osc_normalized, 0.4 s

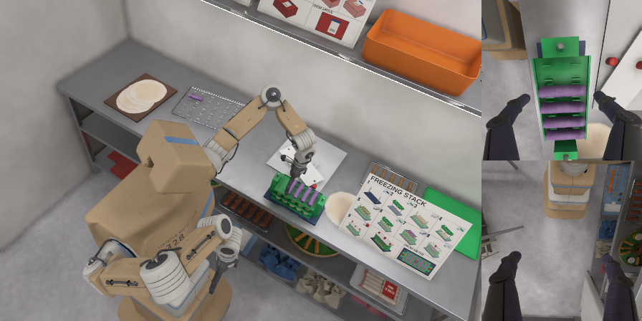R 284 -34 242, 0 0 -100, 0 100 0, 126, tips 0 -74 146, 0 74 147. L 292 514 126, 0 0 -100, 0 100 0, 103, tips 0 60 146, 0 -60 147. Base. Camera 481 -449 1414, -27 57 -78, 84 53 9

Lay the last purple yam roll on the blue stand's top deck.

[-0.002, -0.003, 0.000, 0.000, 0.000, 0.000, -1.00, 0.000, 0.000, 0.000, 0.000, 0.000, 0.000, -0.001, 0.002, 0.282, 0.000, 0.000, 0.000, -0.66, 0.000, 0.000, 0.000, 0.000, 0.000, 0.000, 0.000, 0.000, 0.000]
